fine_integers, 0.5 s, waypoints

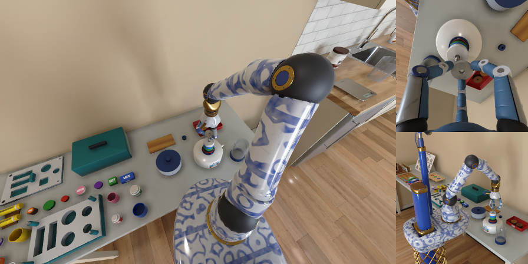R 437 -57 216, 1 0 -100, 99 14 1, 38, tips 0 -27 146, 23 13 145, -24 13 146. Base. Head -17 53. Camera 11 129 830, 58 -17 -80, -29 -96 0
43711,-5731,21573,20501,23692,43,3820,0,-2706,14577,2317,1340,14522,-2402,1332,14591,0,0,0,-2918,9196

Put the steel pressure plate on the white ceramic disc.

42266,-5432,20983,20548,23763,164,2362,0,-2131,14453,1441,892,14181,-1382,793,14200,21,-27,5,-2914,9197
